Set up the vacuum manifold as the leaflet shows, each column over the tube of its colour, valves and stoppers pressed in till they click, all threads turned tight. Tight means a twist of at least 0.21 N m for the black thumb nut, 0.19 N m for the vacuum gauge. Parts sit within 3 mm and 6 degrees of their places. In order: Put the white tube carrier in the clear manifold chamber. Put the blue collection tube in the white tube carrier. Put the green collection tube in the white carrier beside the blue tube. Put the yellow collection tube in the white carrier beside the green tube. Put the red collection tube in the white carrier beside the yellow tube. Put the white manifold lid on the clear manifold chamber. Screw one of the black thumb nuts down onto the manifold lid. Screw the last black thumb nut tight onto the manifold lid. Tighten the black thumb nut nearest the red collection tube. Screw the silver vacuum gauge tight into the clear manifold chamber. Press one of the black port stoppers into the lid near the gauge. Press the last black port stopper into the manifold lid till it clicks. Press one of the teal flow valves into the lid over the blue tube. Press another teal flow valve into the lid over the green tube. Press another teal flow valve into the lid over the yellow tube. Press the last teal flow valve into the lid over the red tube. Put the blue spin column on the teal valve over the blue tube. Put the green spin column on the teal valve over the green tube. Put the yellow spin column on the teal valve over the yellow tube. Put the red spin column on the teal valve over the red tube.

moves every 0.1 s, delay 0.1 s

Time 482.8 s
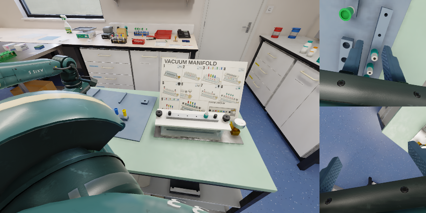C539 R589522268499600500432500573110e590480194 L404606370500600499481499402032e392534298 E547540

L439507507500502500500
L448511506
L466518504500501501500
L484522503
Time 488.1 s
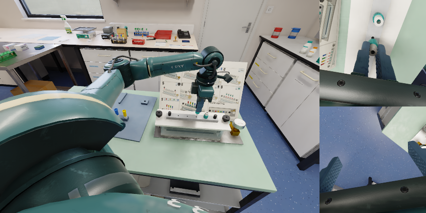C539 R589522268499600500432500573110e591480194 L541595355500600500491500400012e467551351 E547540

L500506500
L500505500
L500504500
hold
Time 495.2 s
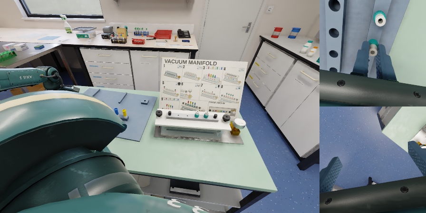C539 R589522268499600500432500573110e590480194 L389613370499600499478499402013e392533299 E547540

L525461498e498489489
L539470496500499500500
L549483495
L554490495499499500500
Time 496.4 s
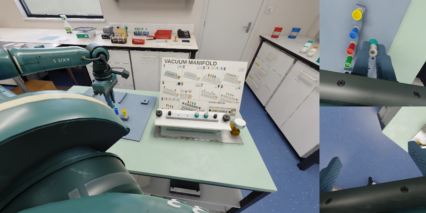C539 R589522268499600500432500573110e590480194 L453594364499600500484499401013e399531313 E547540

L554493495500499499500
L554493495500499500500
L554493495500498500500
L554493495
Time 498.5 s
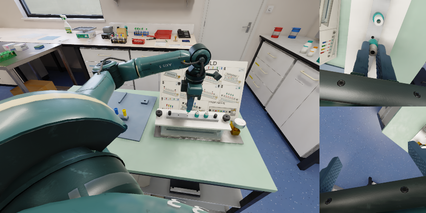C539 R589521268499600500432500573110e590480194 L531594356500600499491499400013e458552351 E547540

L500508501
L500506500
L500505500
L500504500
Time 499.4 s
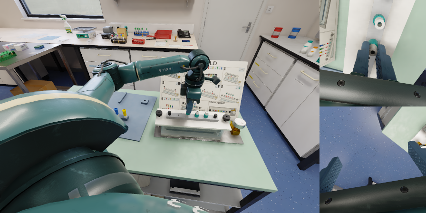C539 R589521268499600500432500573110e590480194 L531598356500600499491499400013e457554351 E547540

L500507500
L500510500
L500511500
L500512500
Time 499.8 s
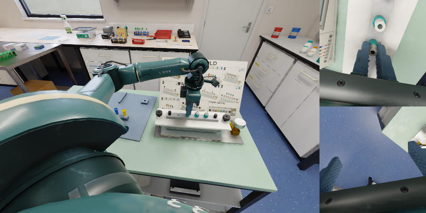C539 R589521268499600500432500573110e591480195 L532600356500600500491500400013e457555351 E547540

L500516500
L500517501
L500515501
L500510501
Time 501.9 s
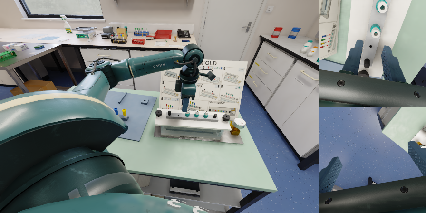C539 R589522268499600500432500573110e590480194 L523593357500600499491499400032e452552350 E547540

L436507505
L436508505500502500500
L435508505
L435509505499502501500
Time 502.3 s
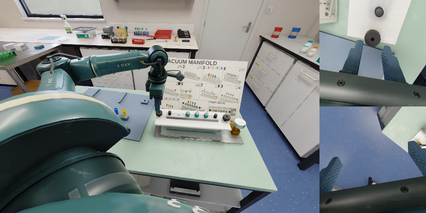C539 R589521268499600500432500573110e590480194 L495596359500600500488500401032e425546341 E547540

L436509506499502501500
L437508506500502500500
L435508505e468476458
L434508505500501500500e475480460
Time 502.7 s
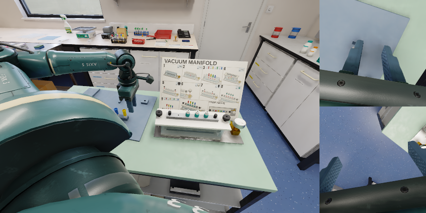C539 R589522268499600500432500573110e590480194 L463600362500600500485500401032e402532319 E547540

L435509506500502500500e481484464
L435509506500502501500e486487469
L436508506500502501500e489490473
L435508506e491494477
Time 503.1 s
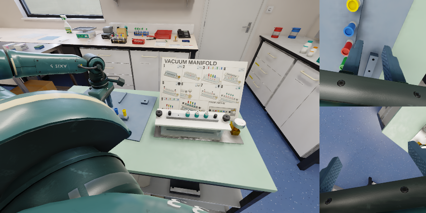C539 R589522268499600500432500573110e590480194 L434604365500600500482500402032e396525304 E547540

L435509505500502500500
L437510505500502500500
L442511505
L456516504500501501500
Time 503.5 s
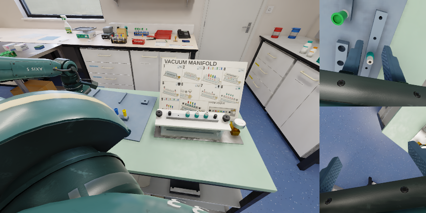C539 R589522268499600500432500573110e591480194 L409608367500600499480499402032e394525299 E547540

L476522503
L490523501e500510505
L497519500
L500511500500501500500
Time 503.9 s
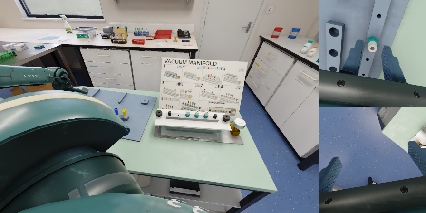C539 R589522268499600500432500573110e590480194 L399617367500600499479499402032e393529300 E547540

hold
hold
hold
L500500500500500500468
hold
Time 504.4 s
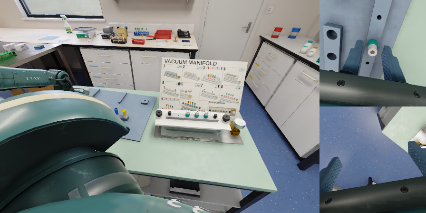C539 R589522268499600500432500573110e590480194 L399618368500600499479499402031e393529301 E547540

L500500501
hold
hold
hold
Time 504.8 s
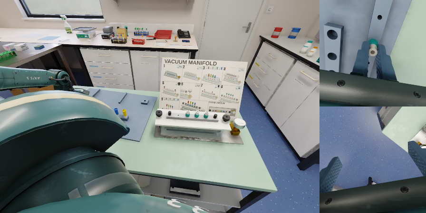C539 R589522268499600500432500573110e590480194 L399618368500600499478499402013e393529301 E547540

L500494500
L500484500
L511476498500499500500
L530475497
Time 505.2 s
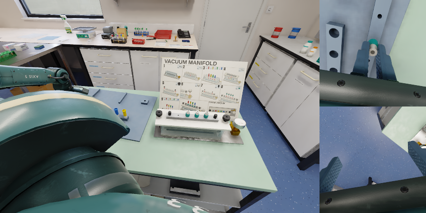C539 R589522268499600500432500573110e590480194 L400614368500600499479499402013e393527299 E547540

L545477496500499500500
L556482495500498500500e503496505
L561485495500498500500e504501511
L563486495e506503517
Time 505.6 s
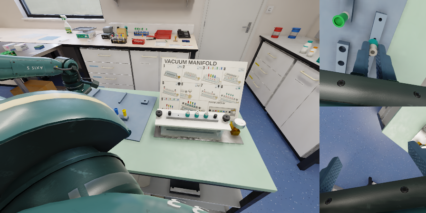C539 R589522268499600500432500573110e590480194 L417605366499600500481500402013e394524299 E547540

L561486495500498499500e508504521
L561487495e510508525
L562486495500498500500e513512530
L561486495500498500500
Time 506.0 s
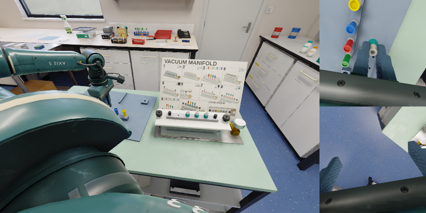C539 R589522268499600500432500573110e590480194 L445599364500600500483500401013e397526308 E547540

L561486495
L562486495499498500500
L562487495
L561487495500498499500
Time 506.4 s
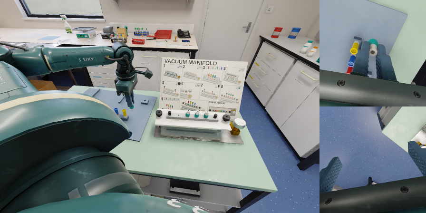C539 R589521268499600500432500573110e590480194 L476592361499600499486499401013e411537330 E547540

L562488495501498499500
L562491495501498500500e554523535
L562497495500498500500
L558504495
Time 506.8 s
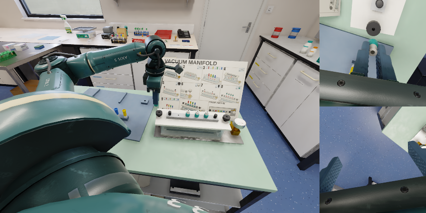C539 R589521268499600500432500573110e590480194 L500587359499600500489500401013e428546342 E547540

L546511495500499499500
L529516497
L515514499
L505507500
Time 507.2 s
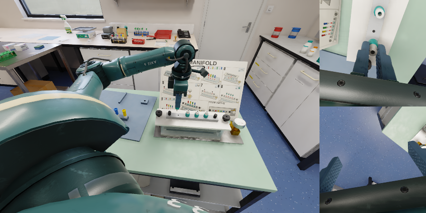C539 R589522268499600500432500573110e590480194 L520592357499600499491499400013e447552349 E547540

L500502500500499500500
hold
hold
L500503500
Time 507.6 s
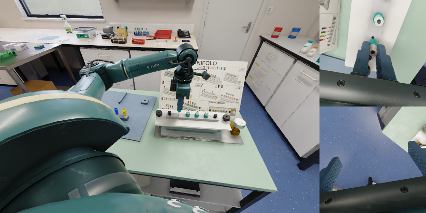C539 R589522268499600500432500573110e590480194 L522593357500600499491499400013e448553349 E547540

L499507500
L499508500
L500506500
L500505500
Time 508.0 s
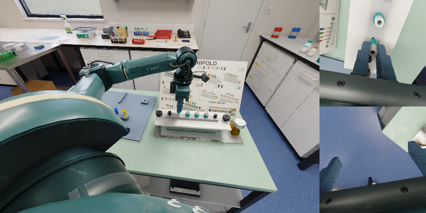C539 R589522268499600500432500573110e590480194 L521596357500600499491499400013e448554349 E547540

L500505500
hold
hold
hold
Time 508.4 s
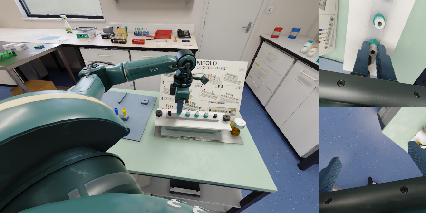C539 R589522268499600500432500573110e590480194 L521598357500600499491499400013e448554349 E547540

L500503500
L500507500
L500510500
L500511500
L500512500
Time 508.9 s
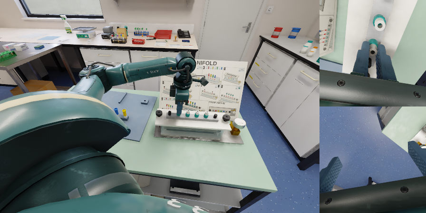C539 R589522268499600500432500573110e590480194 L521600357500600500491500400013e447555349 E547540

L500516500
L500516500
hold
L500510500
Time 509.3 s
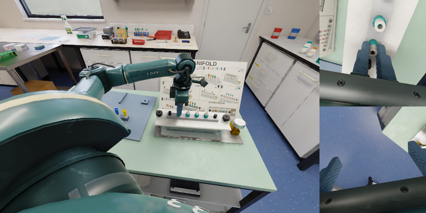C539 R589522268499600500432500573110e591480195 L522601358501600500492500400013e447556349 E547540

L500505500
L500500500
L500496500
hold
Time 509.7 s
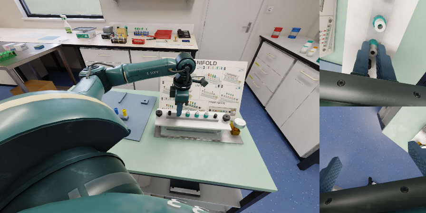C539 R589521268499600500432500573110e590480194 L521600357500600499491499400013e447555348 E547540

L500495500
hold
hold
L500495500500500500521
hold
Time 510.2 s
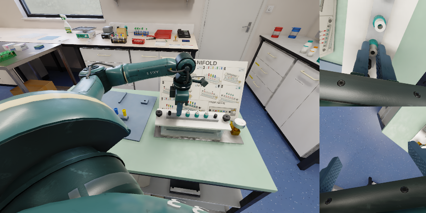C539 R589521268499600500432500573110e590480194 L521600357501600500492500400018e447555348 E547540

hold
hold
hold
hold
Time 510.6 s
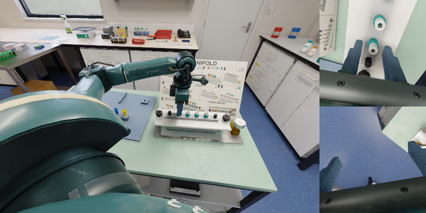C539 R589522268499600500432500573110e590480194 L521599357500600499491499400034e447555349 E547540

L499495500
L499485500
L488482503500501500500
L469487507500502500500
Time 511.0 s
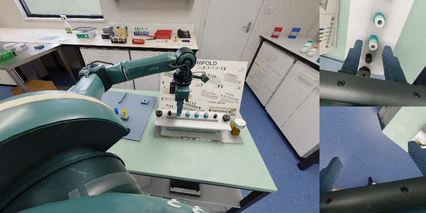C539 R589522268499600500432500573110e590480194 L521595357500600499491499400034e447554349 E547540

L455496511500502500500
L450504512500502500500
L449509512500503501500
L449510511
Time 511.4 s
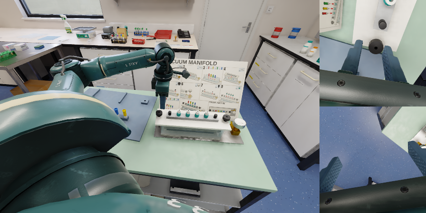C539 R589522268499600500432500573110e590480194 L498595363500600500487500401034e427547341 E547540

L450510512500502500500
L450510512500503500500
L450510512
L450509512500502500500
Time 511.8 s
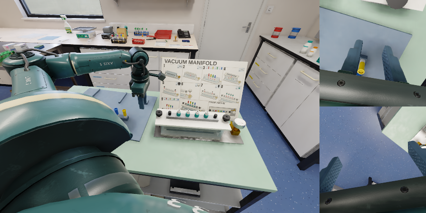C539 R589522268499600500432500573110e590480194 L479599367500600500484500401034e414540333 E547540

L450509512500503500500
L450509512
L452510512500502500500e487488481
L454512511500502500500e490493485
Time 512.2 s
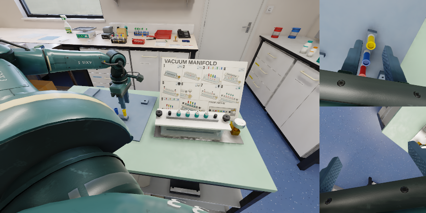C539 R589521268499600500432500573110e590480194 L454603373500600500480500402034e404530320 E547540

L466516508
L484522503500501501500
L496525500
L501523500500500500500
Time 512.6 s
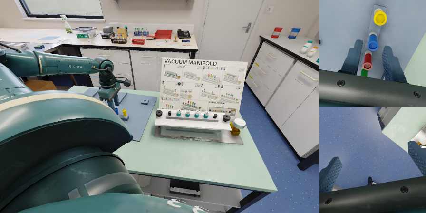C539 R589522268499600500432500573110e590480194 L444613375499600499479499402034e403529319 E547540

L500516500
L499507500
hold
hold
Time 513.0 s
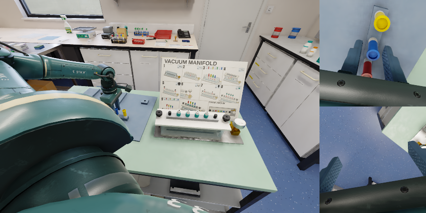C539 R589522268499600500432500573110e590480194 L444617375500600499479499402034e404530320 E547540

L501499500500500500466
hold
L500500500
hold
hold
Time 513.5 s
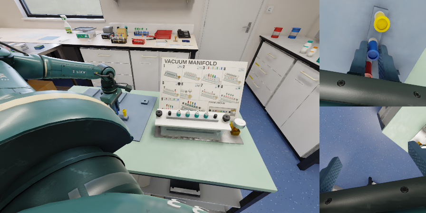C539 R589522268499600500432500573110e590480194 L445617375500600500479499402018e404530320 E547540

hold
L500498500
L500489500
L502477500
L511462498
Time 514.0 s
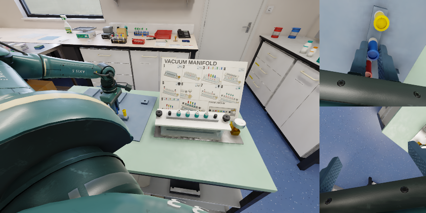C539 R589522268499600500432500573110e590480194 L445613375500600500479500402018e403529319 E547540

L523454495500499500500
L538461492500498500500
L552473490499498500500
L560481489499498500500
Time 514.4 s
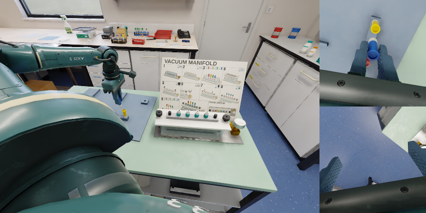C539 R589522268499600500432500573110e590480194 L458596373500600500481500402018e405531322 E547540

L562485488500498500500
L562487487500498500500
L561487488500498500500
L562486488500498500500e549525534
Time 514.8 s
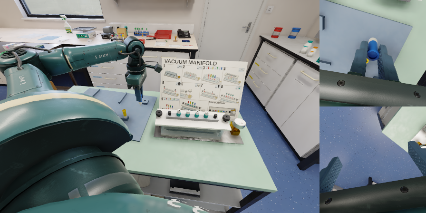C539 R589522268499600500432500573110e590480194 L481590368500600500483499401018e415540333 E547540

L563487488500498500500e555520530
L563489488500498500500
L564493487500498499500e558507520
L563496487500498499500e556494515
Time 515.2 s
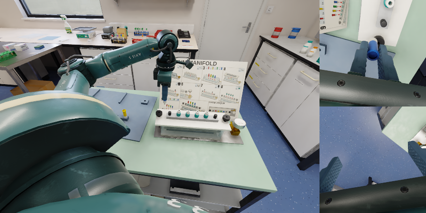C539 R589522268499600500432500573110e590480194 L513584362499600499487499401018e445550349 E547540

L563498487e555489510
L561500488500498499500e554492505
L558501489e553491501
L545501491501499500500e541491498
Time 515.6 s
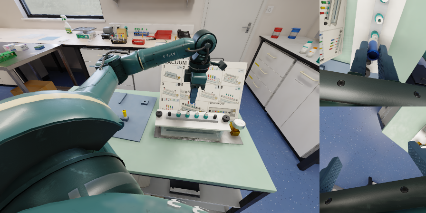C539 R589522268499600500432500573110e591480194 L537584357499600499490499401018e464547352 E547540

L530499494e527493497
L514500497500500499500e511496499
Re499504501
hold
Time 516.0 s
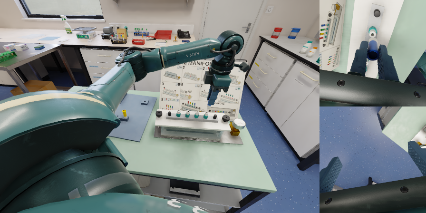C539 R589522268499600500432500573110e590480194 L551583354499600500491500400018e478543351 E547540

hold
hold
hold
L500506501
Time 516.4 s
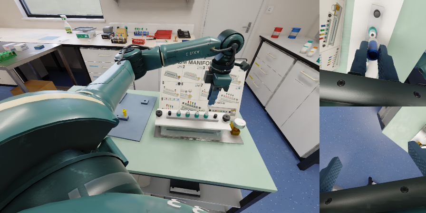C539 R589522268499600500432500573110e590480194 L551583354500600500491500400018e478543351 E547540

L500511501
L500512501
L500510501
L500509500
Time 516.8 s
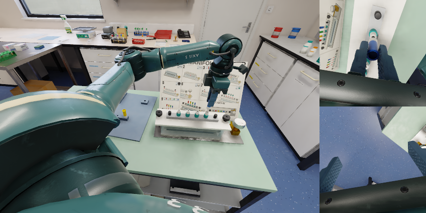C539 R589522268499600500432500573110e590480194 L551587354500600499491499400018e477545351 E547540

L500508500
L500508500
L500508500
L500506500
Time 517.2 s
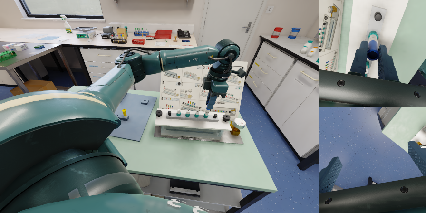C539 R589522268499600500432500573110e590480194 L551591354500600499491499400018e477546351 E547540

hold
hold
hold
L500502501500500500516
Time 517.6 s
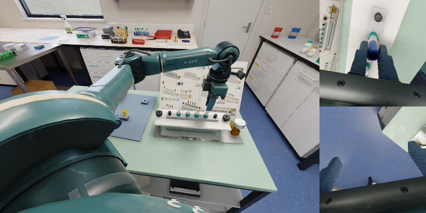C539 R589522268499600500432500573110e591480194 L551591354500600500491500400018e477546351 E547540

hold
L500501500
hold
L500494500
